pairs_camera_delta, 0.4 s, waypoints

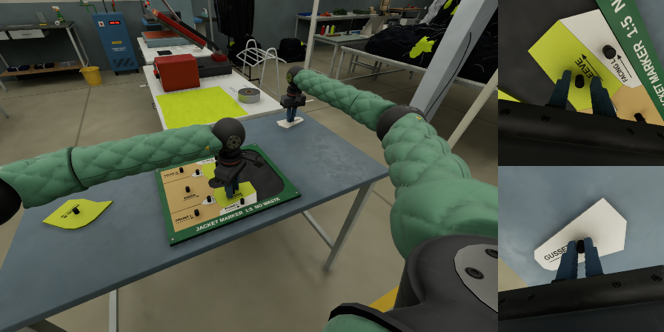R 208 -236 1090, 0 77 64, -96 18 -22, 12. L -53 79 702, 0 77 63, -44 57 -70, 30. Base. Camera 528, 0 -77 -64

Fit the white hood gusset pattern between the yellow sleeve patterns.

R: position x=-4 y=-20 z=-26 rotation rx=-0.1 ry=-2.4 rz=-2.2 grip=-12 | L: position x=-10 y=-26 z=-23 | base forward=+0 left=+0 turn_left=+0.0
